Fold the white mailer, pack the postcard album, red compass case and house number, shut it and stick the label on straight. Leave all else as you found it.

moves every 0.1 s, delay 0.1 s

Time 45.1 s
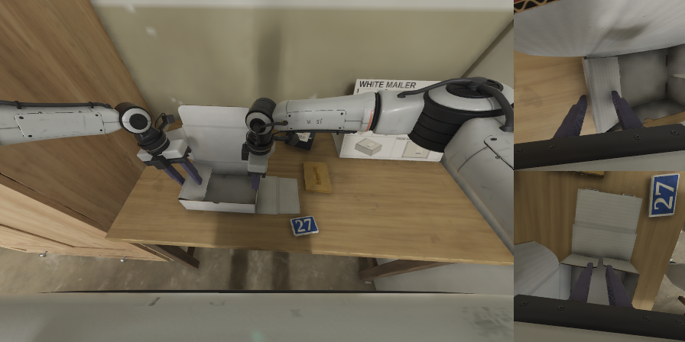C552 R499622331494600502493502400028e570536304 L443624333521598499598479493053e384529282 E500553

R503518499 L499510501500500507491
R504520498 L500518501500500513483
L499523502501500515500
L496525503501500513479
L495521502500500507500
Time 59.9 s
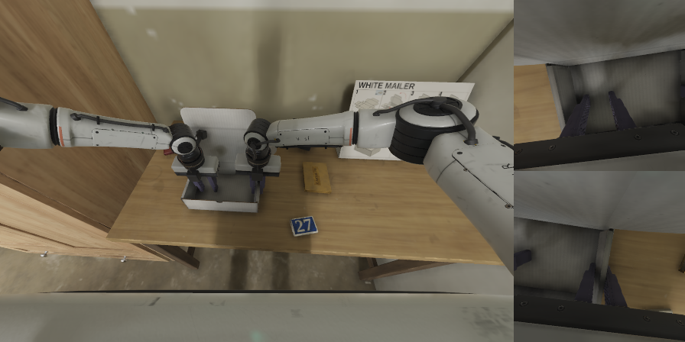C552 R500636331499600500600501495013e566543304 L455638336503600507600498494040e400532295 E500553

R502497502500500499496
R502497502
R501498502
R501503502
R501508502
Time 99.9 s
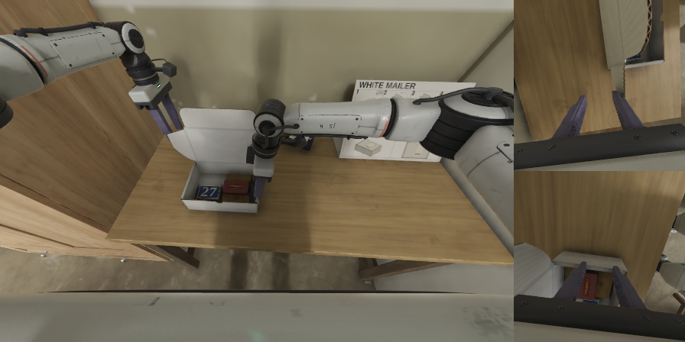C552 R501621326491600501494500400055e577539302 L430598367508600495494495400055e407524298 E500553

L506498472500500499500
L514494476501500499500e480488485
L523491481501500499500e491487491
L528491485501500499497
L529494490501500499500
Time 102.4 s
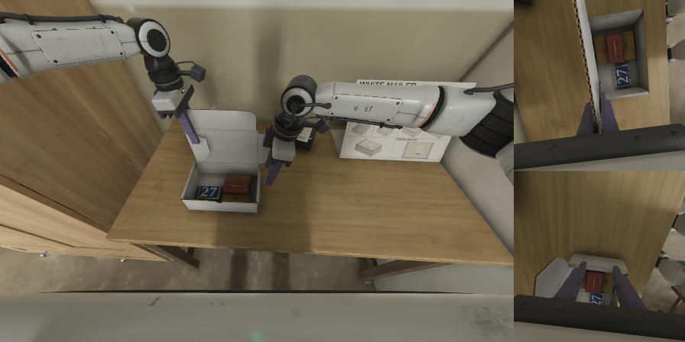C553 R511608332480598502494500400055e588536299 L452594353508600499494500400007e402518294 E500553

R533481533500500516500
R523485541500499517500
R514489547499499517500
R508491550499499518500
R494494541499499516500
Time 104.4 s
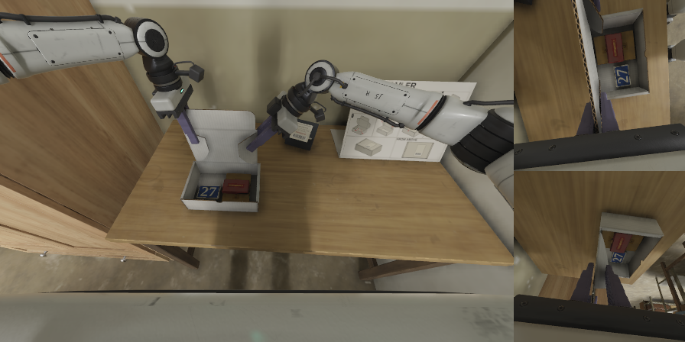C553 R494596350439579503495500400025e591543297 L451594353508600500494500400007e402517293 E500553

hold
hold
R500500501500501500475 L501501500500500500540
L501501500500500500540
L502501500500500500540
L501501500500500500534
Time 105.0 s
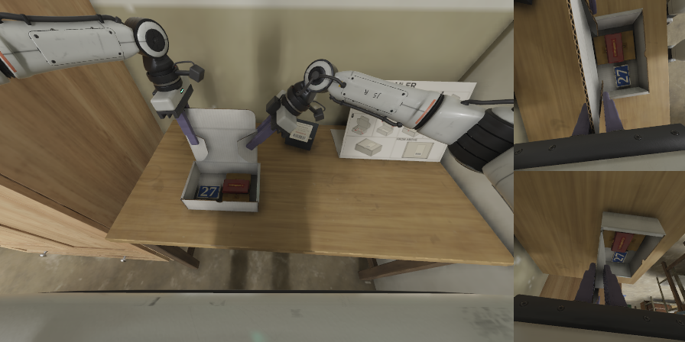C553 R494596351439579504494500400008e590543297 L451594353508600499494500400026e402517293 E500553

hold
hold
hold
hold
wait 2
L479497504500501500500e491498494
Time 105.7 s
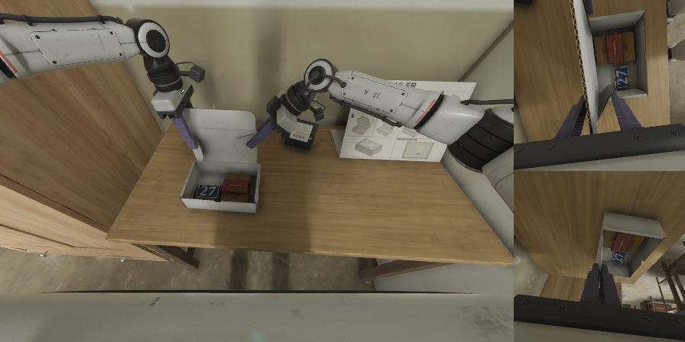C553 R494596351439579503494500400006e590543297 L451594353508600499494500400050e402518293 E500553

L458492507501502500460e483498490
L457481506502501500460e481493486
L470470505503501500460e486489487
L487457506505500501500e494482490
R500501500500500500500 L499450507506499502465e501479493
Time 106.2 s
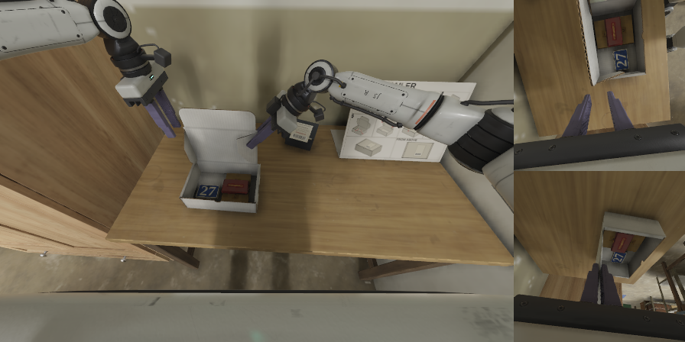C553 R494596351439579504494500400006e590543297 L435584356509600503492504400024e395515288 E500553

L506447508506499502500e507477496
L512451508506500502500e511478498
L528466506505500502500e517483504
L544483505504500502500e524489510
L552495504503500501500e529491513
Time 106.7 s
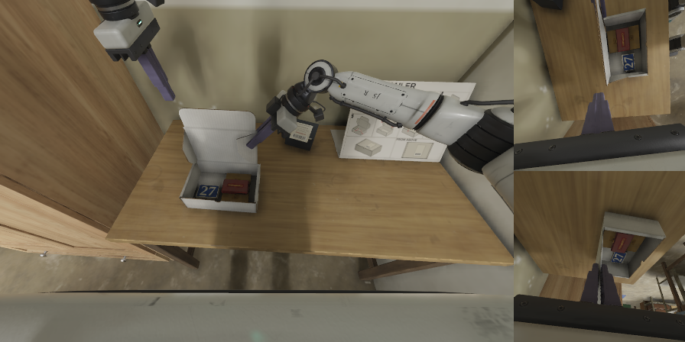C553 R494596351439579504494500400006e590543297 L444561360505599514493514401000e399504287 E500553

L554500503503500501500e532492513
L553501502503500501500e535494514
L554501502502500501500e537496512
L554501502502500501500e540497511
L550502501503500501500
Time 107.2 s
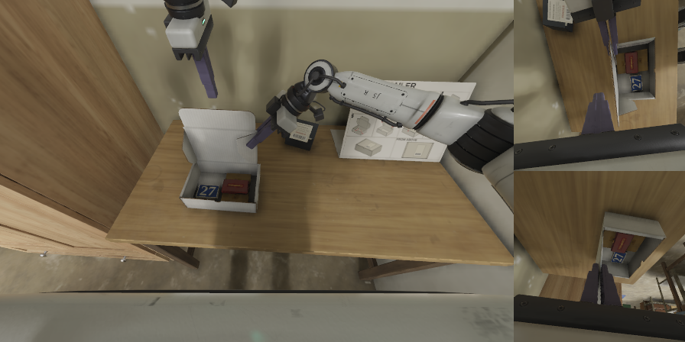C553 R494596351439579503494500400006e590543297 L473560361502598519492519402000e417500294 E500553

L531510498
L510519494
L498523492
L498521491500500500516
L499512488
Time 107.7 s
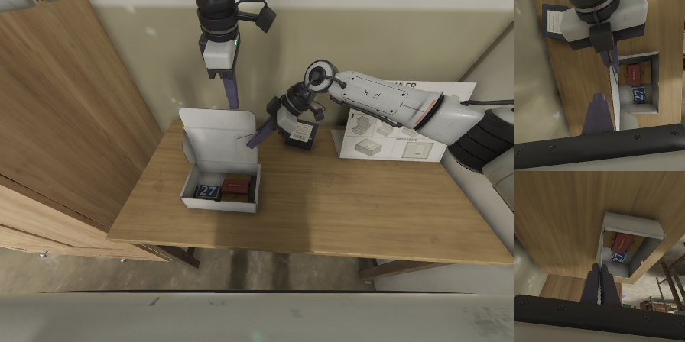C553 R494596351438579503494500400006e590543297 L484568358501598521492521403000e425502297 E500553

L499503485500500500534e491494495
L498500485
L498504486499500500540
L499509487498500500534
L499513486498500500514
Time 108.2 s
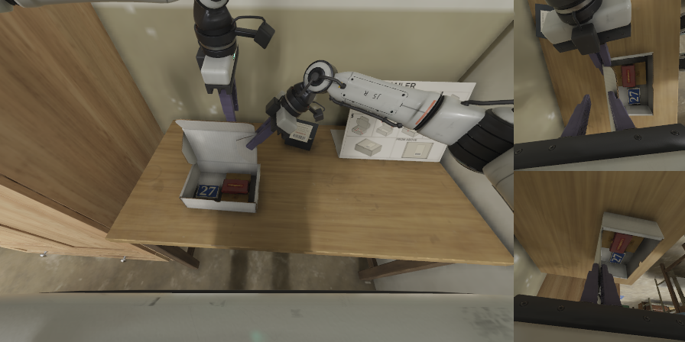C553 R493596350439579503496501400006e590543297 L483571352502598522493522403048e420501295 E500553

L499518484
L499523484
L499521487
L499516492
L500514496e501503502
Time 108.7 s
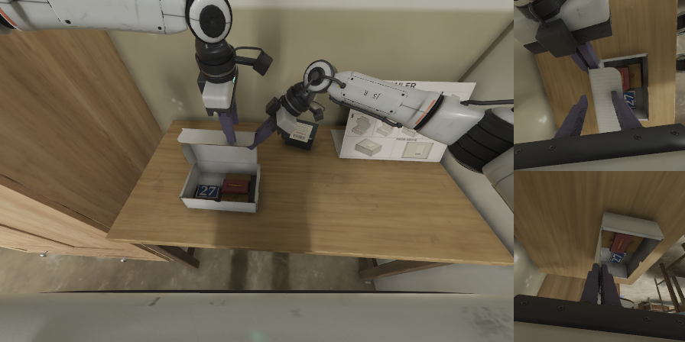C553 R493596350439579503496500400006e590543297 L483579346502598522493522403051e417503295 E500553

L500513498497500501500e503503502
L500510499e503503502
hold
L500503499
hold
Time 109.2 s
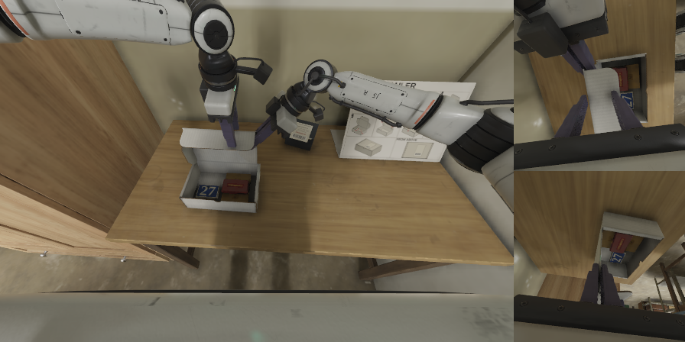C553 R493596350439579503496500400006e590543297 L483583345501598520493520402051e418504296 E500553

R500500500500500500500
hold
hold
hold
R500500501499501500539
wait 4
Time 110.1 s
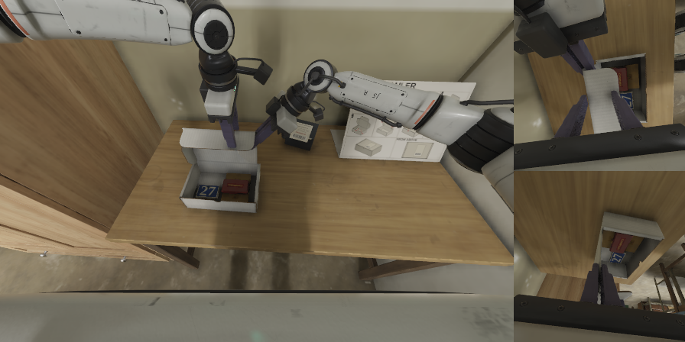C553 R493596350439579503496500400014e590543297 L483583345501598519493519402051e418504296 E500553

hold
R501500500
R516501500500502500500
R536504500500504500460
R544511502501503499460
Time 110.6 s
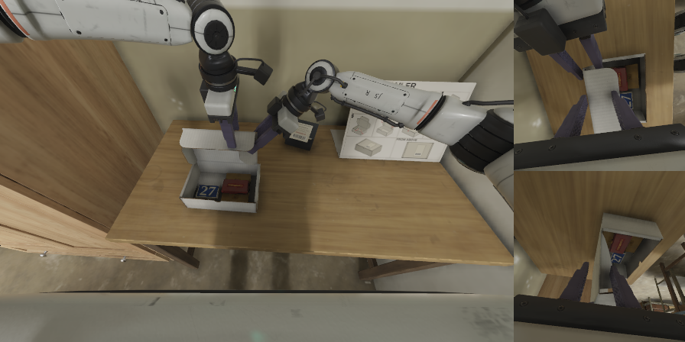C553 R496596350439579503495500400045e592543296 L483583345501598519493519402051e418504296 E500553

R539518504501502497460
R525530510501502494500
R512541515502502492500
R496544516503502492472
R484541514503502493500
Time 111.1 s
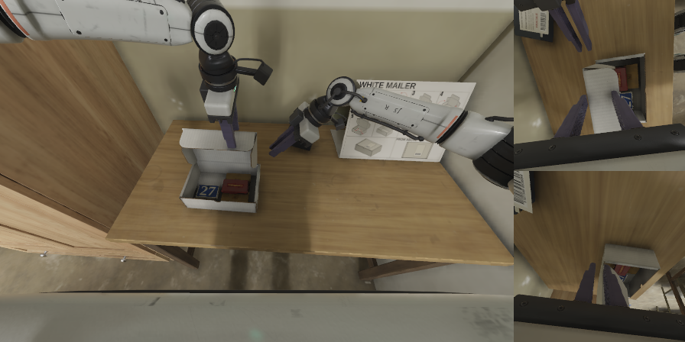C553 R513609354445583508490503401006e599547292 L483583345501598519492519402052e418504296 E500553

R473536508
R465530504
R468521499
R476511494
R487504495
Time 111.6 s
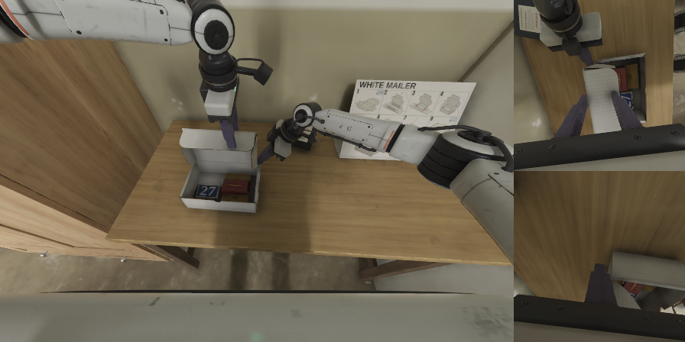C553 R499627357450586510489506401000e584554297 L483583345501598519492519402052e418504296 E500553

R495501498
hold
hold
L499508490498500500497
L498516478497500500500
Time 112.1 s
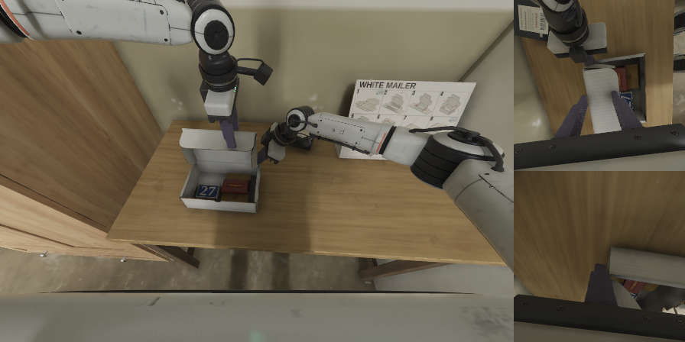C553 R496628356450586511489506401000e582555298 L483583344501598519492519402052e418504296 E500553

R500500500500500499500 L497522472497500500500
R500500500 L497525473497500500500
R500500498 L497529475497500500500e496506501
R499501496 L498531478497500501505
R500501497 L498531482499500501500
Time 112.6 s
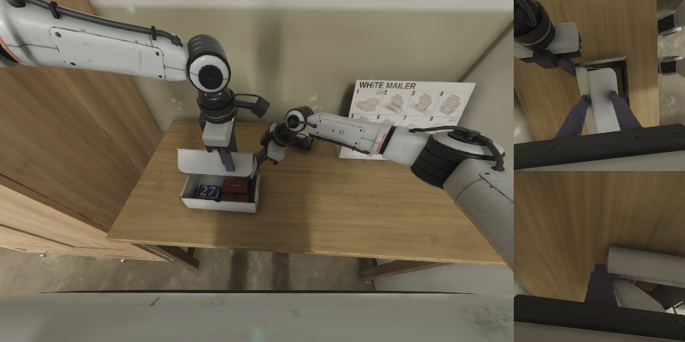C553 R495628355451587511489506401000e582554298 L482595330501599514492514401049e414506295 E500553

L498531486501500500508
L498529492502500499500
L499524496502500500500
L499519498503500500500
L499517498504500500500
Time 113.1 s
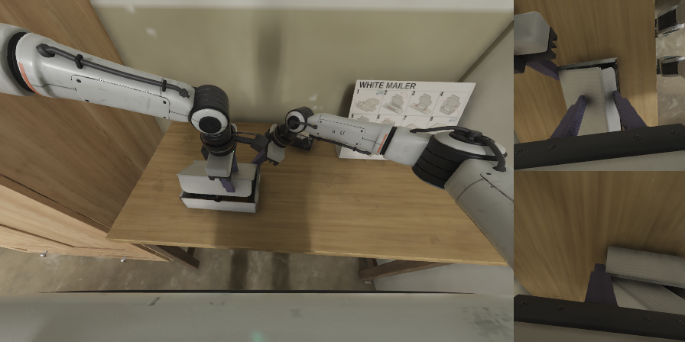C553 R495628355451586511489506401000e583554298 L481608324501599516492516402059e413511297 E500553

L499514498e504503502
L499512498
L499511498497500500500
L499510497494500501500
L499513495490500501500
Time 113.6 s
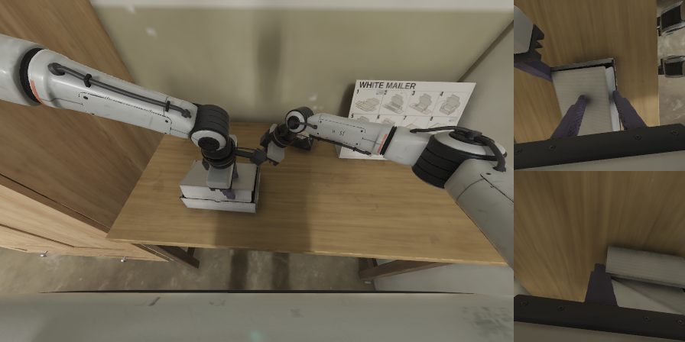C553 R495628355451587511489506401000e583554298 L481613322502599517492517402058e414513298 E500553

L499512494489500501500
L499511494489500501500
L500511495490500501500
L500511497493500501500
L500509498496500500500
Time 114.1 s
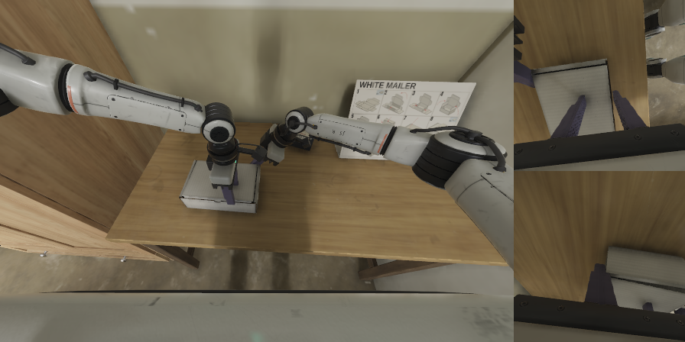C553 R495628354451587511489506401000e583554298 L481619319500600499492499400058e416519300 E500553

L500505499
hold
hold
R505483508 L499480501500498500500e499487497
R509466516501500501530 L498461502500496500472e494477493
R508456518503500502500 L496466507500491500500e492482493
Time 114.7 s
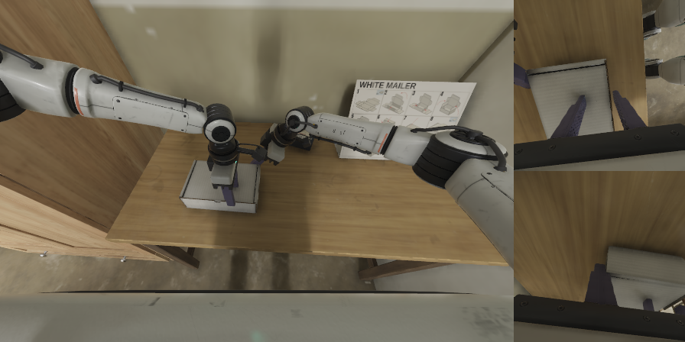C553 R496626355451587511489506401000e583553298 L480618318500600497493497400058e416519299 E500553

R505458516505500503500 L493485511500485500500e494493496
R506473524510501506500 L492495515501482499500e494497497
R508489532513502509500 L492497514502481499500
R509498535514502510500 L492498514502481500500
R510498536515502511500 L491498514501481500500
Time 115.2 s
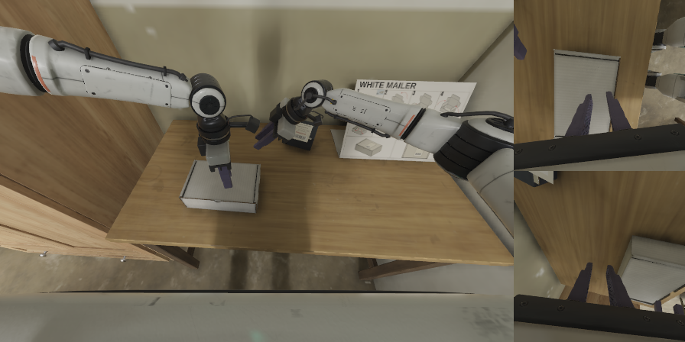C553 R500609368444579523486519403030e588549297 L477608324502600498520498402030e412514297 E500553

R512500535515503511500 L491497514501482499500
R516503533514504512500 L492497513501482499500
R524507526513503512500 L492497513501482500500
R535512518513503510500 L492498513501482500500e499495498
R545512505514503505500 L492498514502481499500
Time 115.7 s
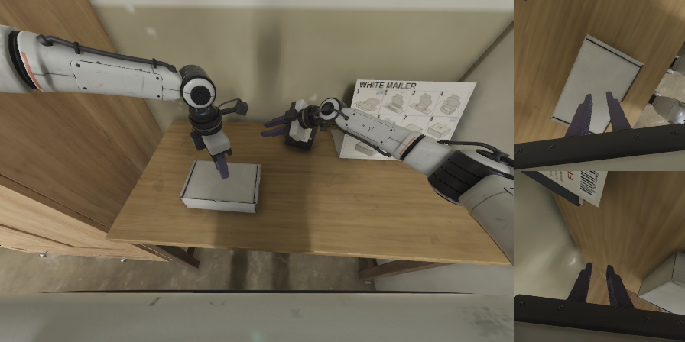C553 R508609386431557544476539411030e592561291 L473606332503600501552499415030e410513296 E500553

R548510493516503501500 L492497514502481499500
R549507486517502498500 L491497514501482500500
R548507483517502496500 L491497513501482500500
R548506482518502495500 L491498513502482499500
R545506483516501495500 L491497514502482499500
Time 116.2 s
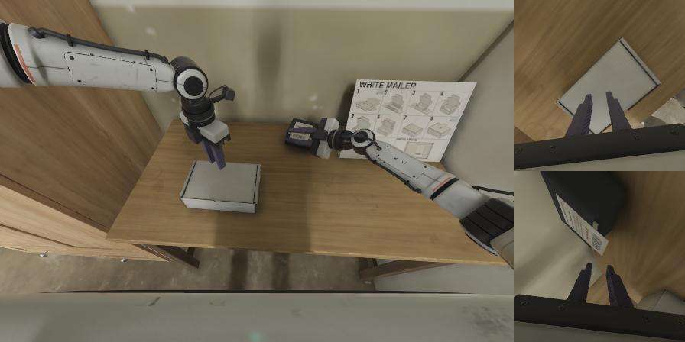C553 R534614382433541562471563427030e608573273 L468605339503600504579500438030e408512295 E500553

R528504490510500497500 L491497513501482500500e502496500
R509501497 L492498513501481500500e503495500
R499500500 L492498514501481499500e502497500
L491498514501482499500
L491497513502482500500
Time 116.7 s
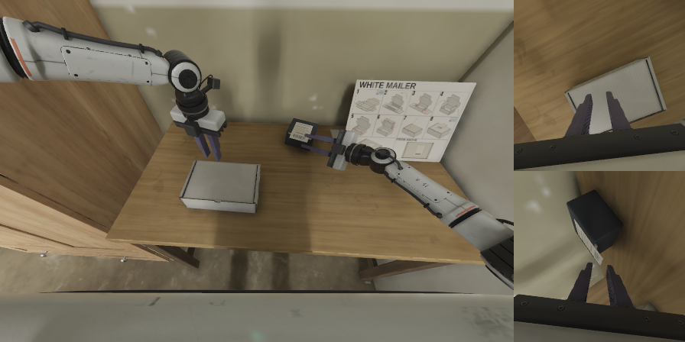C553 R547616378435534568474574439030e612578261 L463604346502600507595500469030e409511295 E500553

L491498512501483500500
L494498508501489500500
hold
R500500500
hold
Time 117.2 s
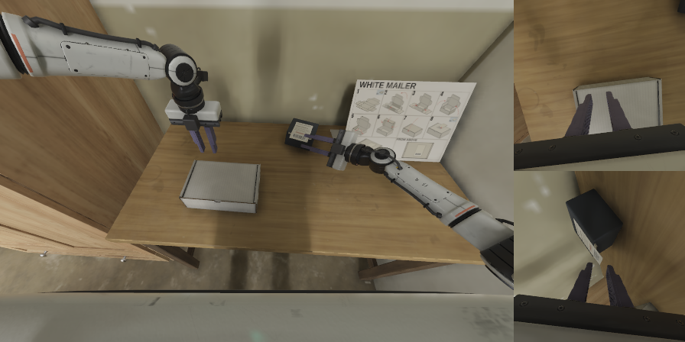C553 R546616378435534568474574438030e612578261 L460603351500600510600500493030e409511295 E500553

R499501502
R494504510
R490507519
R490507520
R493505516
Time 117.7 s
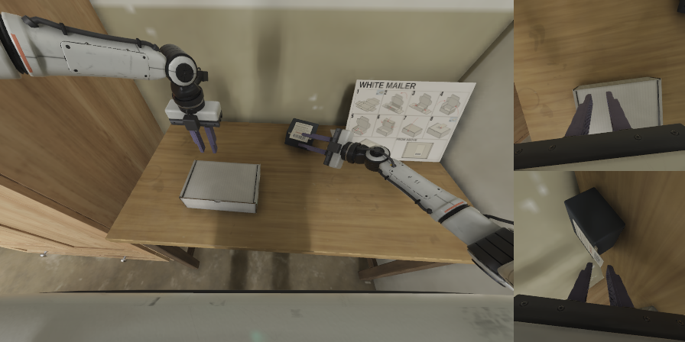C553 R544618382435533568474574438030e608580265 L460603351500600510600501492030e409511295 E500553

R497502508
hold
R500500500
R500500500500500500470
hold
hold
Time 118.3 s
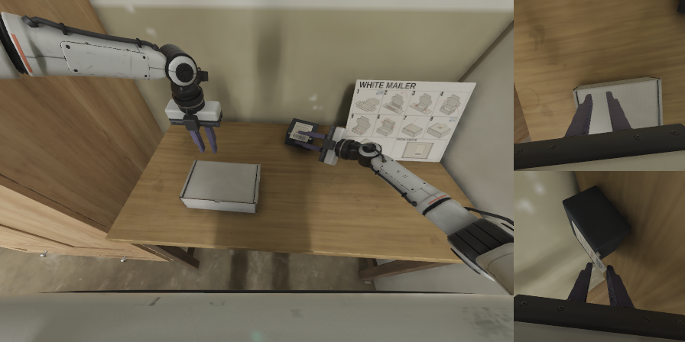C553 R542619386435534568474574438030e604581269 L460603351500600510600501492030e409511295 E500553

hold
hold
hold
R499515498
R499503497 L501502502
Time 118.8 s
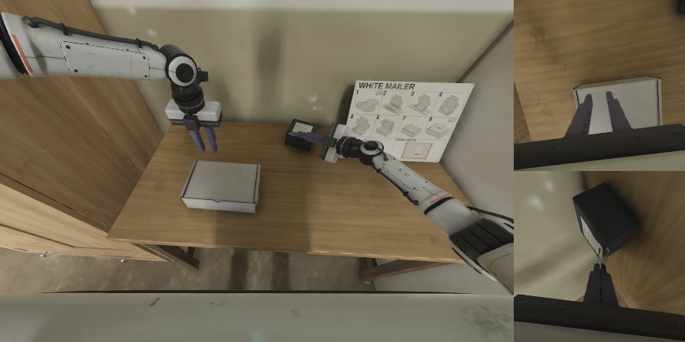C552 R543615387435531569474576441000e605581270 L460603352500599510600500492030e409511296 E500553

R498488495
R497473492
R496462491e523471501
R490461484499499500500
R483460480500498500500
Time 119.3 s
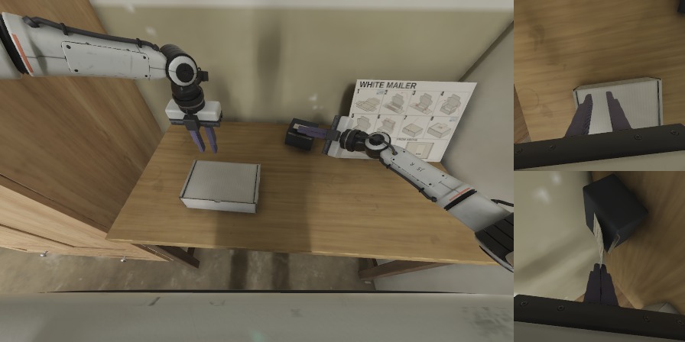C553 R541605384435533568474575439000e612572269 L460603351500600510600500492030e409511295 E500553

R472469474500496500500
R463479469500495500500
R459484467500494501500
R458486466500494501500
R457489465500494500500
